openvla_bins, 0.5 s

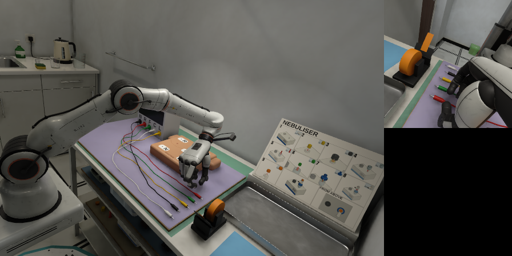R 22 243 919, -1 99 12, -65 9 -75, 8, tips 24 46 155, 25 88 156, 9 61 105, -14 57 94, -30 56 84. Base. Camera 1424, 16 -90 -39

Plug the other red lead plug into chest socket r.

126 150 122 128 128 128 14 128 128 128 128 128 128 128 128 128 128 128 128 128 128 128 128 128 128
